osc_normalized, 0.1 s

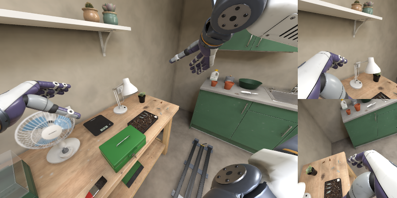R 385 -386 562, 79 10 -61, -6 -97 -24, 96, tips 15 -12 123, 21 106 124, 4 106 125, -13 107 122, -28 104 102. L 470 5 481, 36 -72 -59, -90 -9 -43, 96, tips 15 12 123, 21 -106 124, 4 -106 125, -13 -107 122, -28 -104 102. Base. Camera 124 -49 634, 72 -48 -50, -56 -83 0

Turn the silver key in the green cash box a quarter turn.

[0.000, 0.000, 0.000, 0.000, 0.000, 0.000, -1.00, 0.000, 0.000, 0.000, 0.000, 0.000, 0.000, 0.000, 0.000, 0.000, 0.000, 0.000, 0.000, 0.000, 0.000, 0.000, 0.000, 0.000, 0.000, 0.000, 0.000, 0.000, -1.00, 0.000, 0.000, 0.000, 0.000, 0.000, 0.000, 0.000, 0.000, 0.000, 0.000, 0.000, 0.000, 0.000, 0.000, 0.000, -0.033, 0.094, -0.056]
